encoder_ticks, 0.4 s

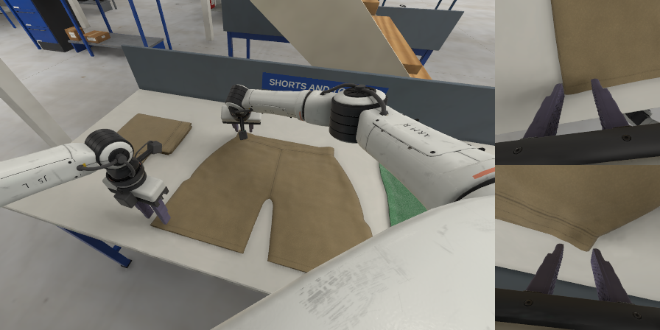R joints 76 23 -93 50 -128 59 -110, 725 -301 856, 49 -28 -83, 49 87 0, 45. L joints 84 20 -103 83 -94 75 19, 489 79 846, -1 0 -100, -70 -71 0, 45. Torso joints 398. Base. Head -26 49. Camera 140 -34 1364, 59 -29 -75, -44 -90 0
2910,2315,989,2619,594,2724,798,45,3002,2276,880,2988,982,2900,2268,45,398,0,0,2048,1754,2602

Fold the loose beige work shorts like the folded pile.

2903,2294,987,2583,588,2710,799,45,2993,2259,880,2964,980,2896,2289,45,398,0,0,2048,1755,2603
